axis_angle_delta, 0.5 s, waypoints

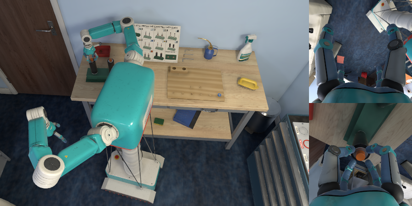R 423 -428 196, 0 0 -100, 0 100 0, 36, tips 0 -25 122, 24 0 121, 0 25 122, -24 0 122. L 291 308 392, 0 1 -100, 1 -100 -1, 126, tips 0 73 123, 73 0 123, 0 -73 123, -73 0 123. Base. Camera -327 734 1552, 12 -55 -83, -97 -26 3

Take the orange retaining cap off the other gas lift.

right position: 0.0 0.0 -0.1; rotation: -0.44 -0.84 -0.32 0.2; gripper: 2.6; thumb: 0.0 0.8 0.1; index: -0.7 0.0 0.2; middle: 0.0 -0.7 0.2; ring: 0.6 0.0 0.2
left position: 0.0 0.0 0.0
base: 0.0 0.0 0.0
